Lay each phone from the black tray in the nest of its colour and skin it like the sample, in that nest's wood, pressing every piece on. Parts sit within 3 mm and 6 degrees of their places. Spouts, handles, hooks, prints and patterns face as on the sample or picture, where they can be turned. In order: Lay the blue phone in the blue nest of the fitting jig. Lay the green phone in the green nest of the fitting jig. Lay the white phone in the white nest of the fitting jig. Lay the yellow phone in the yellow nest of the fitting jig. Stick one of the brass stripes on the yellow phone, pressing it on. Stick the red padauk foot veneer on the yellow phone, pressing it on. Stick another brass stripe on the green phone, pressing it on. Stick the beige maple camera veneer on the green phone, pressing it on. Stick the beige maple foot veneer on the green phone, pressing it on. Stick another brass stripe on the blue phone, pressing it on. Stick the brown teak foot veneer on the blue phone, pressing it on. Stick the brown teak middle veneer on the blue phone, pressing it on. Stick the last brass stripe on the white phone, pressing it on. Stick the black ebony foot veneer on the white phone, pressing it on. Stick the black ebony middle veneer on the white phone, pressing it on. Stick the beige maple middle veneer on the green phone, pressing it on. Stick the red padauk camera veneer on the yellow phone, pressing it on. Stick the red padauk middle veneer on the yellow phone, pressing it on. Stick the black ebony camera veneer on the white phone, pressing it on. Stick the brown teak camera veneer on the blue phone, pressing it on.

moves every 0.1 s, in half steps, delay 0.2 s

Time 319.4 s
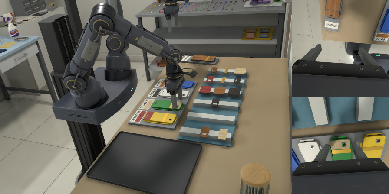C530 R511670524500600500460500408067e449563514 L522623649500600500461500408110e447548662

hold
hold
hold
hold
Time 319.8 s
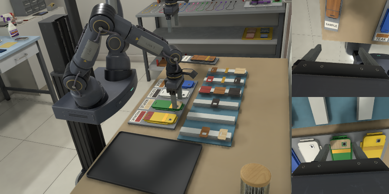C530 R511670524500600500460500408067e449563514 L522623649500600500461500408110e447548662

hold
hold
hold
hold
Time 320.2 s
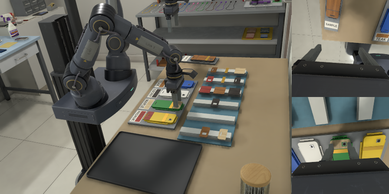C530 R511670524500600500460500408039e449563514 L522623649500600500461500408110e447548662

R499506498
R499512498
R499510498
R498504501
R498502501
R498504501
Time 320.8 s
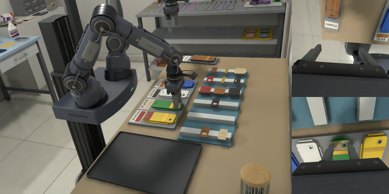C530 R511672524500600500460500408039e450564514 L522623649500600500461500408110e447548662

R498506501
R497508499
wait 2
R497496499
R499480498
R507462486
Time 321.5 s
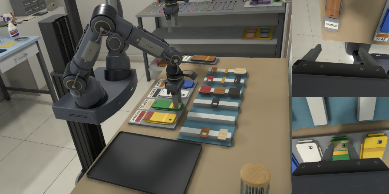C530 R511672524500600500460500408039e450564514 L522623649500600500461500408110e447548662

R515454468499500498533
R532462440498500497500
R546476418
R550490406499500496500
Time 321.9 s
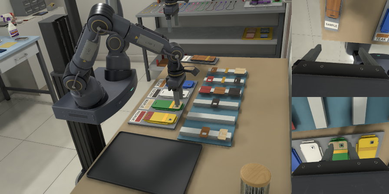C530 R514664517501600499461500408047e448563512 L522623649500600500461500408110e447548662

R552496402498500494500
R552498402497500495500
R553500404497500495500
R553500404497500495500
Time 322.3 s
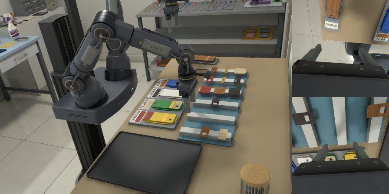C530 R526663498504600498461500408072e453570506 L522623649500600500461500408110e447548662

R552498405498500494500
R552500405498500494500
R551502408496500493500
R547504420
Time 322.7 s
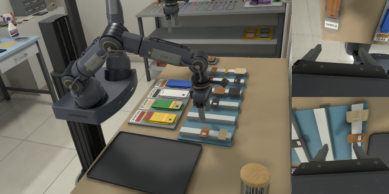C530 R536663480507600498461500408072e458579501 L522623649500600500461500408110e446548662

R537508434497500495500
R524512457498500494500
R512512478
R503506493
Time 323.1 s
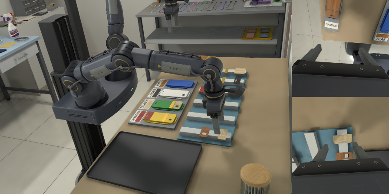C530 R545665463510599496461500408072e467598497 L522623649500600500461500408110e446548662

R499502498
hold
hold
R500508500
R502518499499498498500
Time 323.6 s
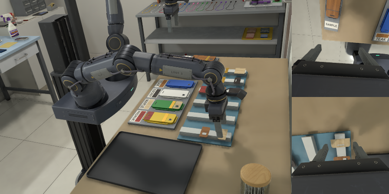C530 R546666462511599495461500408072e468599497 L522623649500600500461500408110e446548662

R499522498
R497516499
R498510501
R498506501
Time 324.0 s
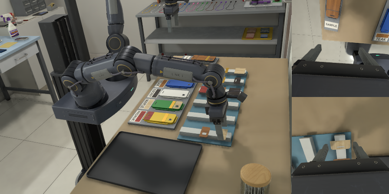C530 R546670462512599495462500408072e468600496 L522623649500600500461500408110e446548662

hold
hold
hold
R498498501500500500485
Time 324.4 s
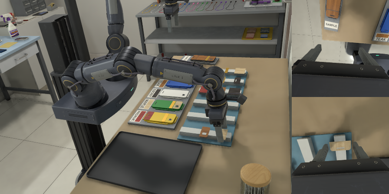C530 R546671462512599495462500408072e468601496 L522623649500600500461500408110e446548662

hold
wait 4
R498494501500500500495
R498486501
R493474507
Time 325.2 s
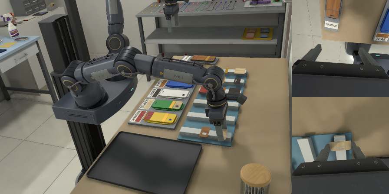C530 R546671462511599495462500408061e468601496 L522623649500600500461500408110e446548662

R482466517
R467468537
R448476559
R435486578e441408509
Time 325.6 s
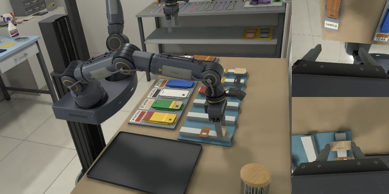C530 R545667464512599495462500408061e466596497 L522623649500600500461500408110e446548662

R429494584
R427498588
R427500588
R426500586
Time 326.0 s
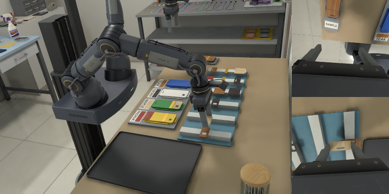C530 R531664481512599495462500408061e452573500 L522623649500600500461500408110e446548662

R427500585
R427500585
R426500586
R426500586
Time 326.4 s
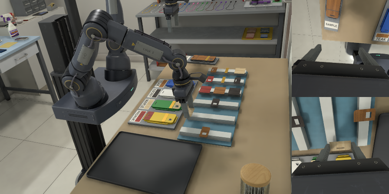C530 R518664496512599495462500408061e445565505 L522623649500600500461500408110e447548662

R429498584
R429500584
R429502584
R436508577
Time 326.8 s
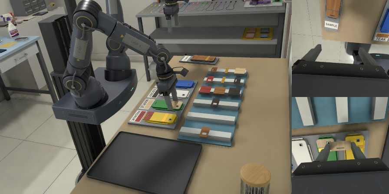C530 R503664514512599495462500408061e436556512 L522623649500600500461500408110e447548662

R444514567
R461520546
R477522523
R490516509
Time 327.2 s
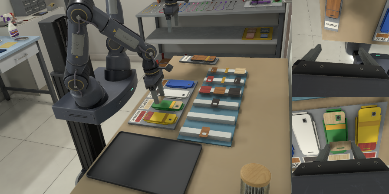C530 R489666532512599495462499408061e431552519 L522623649500600500461500408110e447548662

R497508502
hold
hold
R497498499
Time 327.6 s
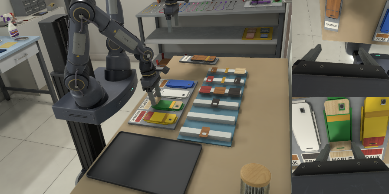C530 R487669534511599495462500408061e432552519 L522623649500600500461500408110e447548662

R497502499
R499508498
R500512500
R500510500
R497506499
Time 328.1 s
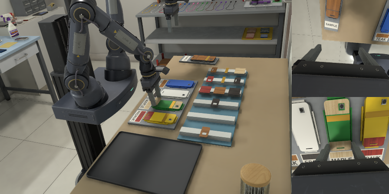C530 R488670534511599495462500408061e434553520 L522623649500600500461500408110e447548662

R497504499
R497502499500500500510
R499500498500500500506
hold
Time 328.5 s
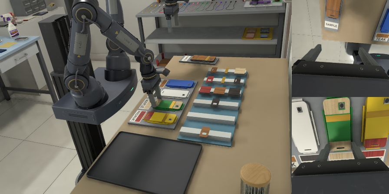C530 R488672534511599495462500408061e435553520 L522623649500600500461500408110e447548662

hold
hold
hold
hold
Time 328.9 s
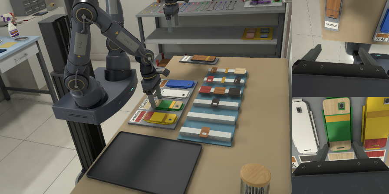C530 R488672533511599495462500408067e435553520 L522623649500600500461500408110e447548662

hold
R497496499502500503500
R497490499504500509500
R498488501506500513500
R498492501507500514500
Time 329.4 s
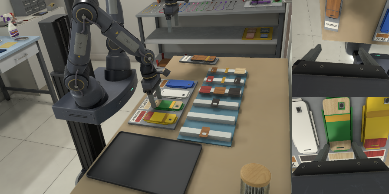C530 R488671533508600496462500408067e435553519 L522623649500600500461500408110e447548662

R497496502506500513500
hold
R497498499
hold
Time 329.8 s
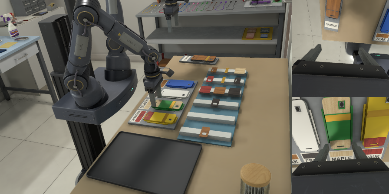C530 R488670534500600500462500408067e436555517 L522623649500600500461500408110e447548662

R497498499500500500472
hold
hold
hold
hold
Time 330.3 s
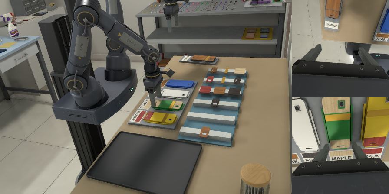C530 R487670534500600500462500408059e436555516 L522623649500600500461500408110e447548662

hold
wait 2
R499504498
R499510498
R498510501
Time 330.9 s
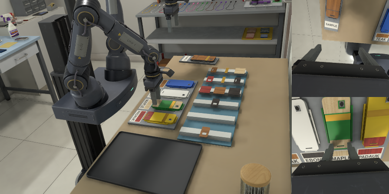C530 R487670534500600500462500408039e436555516 L522623649500600500461500408110e447548662

R498506501
R497504499
R497504499
R497506499
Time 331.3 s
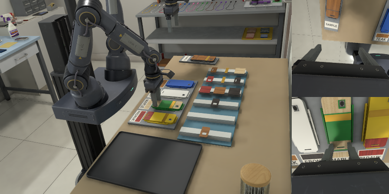C530 R488672534500600500462500408039e438555517 L522623649500600500461500408110e447548662

R497508499
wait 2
R497496499 L506500491500500500463
R497480499 L517504482
R497454499 L536510464
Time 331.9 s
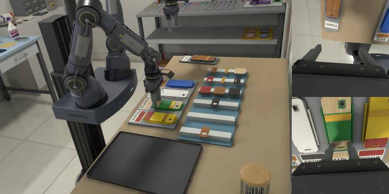C530 R488672534500600500462500408039e438555517 L522623649500600500461500408110e447548662

R497432499500500500540 L550514449
R498412497500500500540 L564518437
R496398493500500500540 L573520429
R487394480500500500540 L577522424
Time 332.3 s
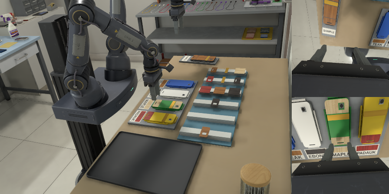C530 R487659534500600500462500408039e429552516 L533626639499600500461500408073e460549659

R476400465500500500540 L576522427
R465418444500500500540 L574520428
R456434428500500500540 L576520427
R449454414500500500531 L575522425
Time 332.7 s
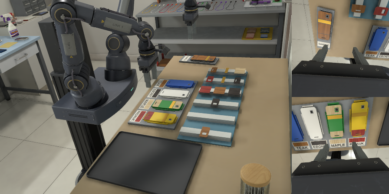C530 R483639527500600500462500408079e412548514 L549631623499600500461500408073e479554651

R443470408 L576524427
R441480405 L576530430
R442484407 L572536432
R444486407498502501500 L567550438
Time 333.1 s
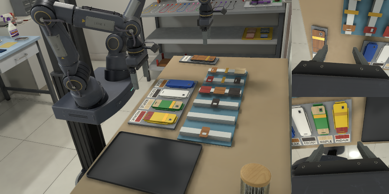C530 R472632508501600501462501407110e398548513 L566637608499600500461500408073e496563639

R444486407 L560562442
R443484406 L549578455
R442484407 L537588465
R443484408 L521584481
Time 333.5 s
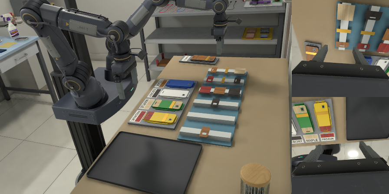C530 R462629491500600500461500408110e391548514 L578647596499600500461500408073e506573630

R443484406 L510574491
R443484408 L503550498
R444486410 L498532501
R453488423 L498512501
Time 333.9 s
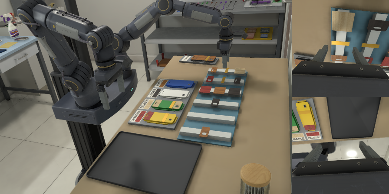C530 R449625468500600500461501408110e389549515 L582665592499600500461500408073e514585624

R462490436
R471492454
R481494472
R489496488
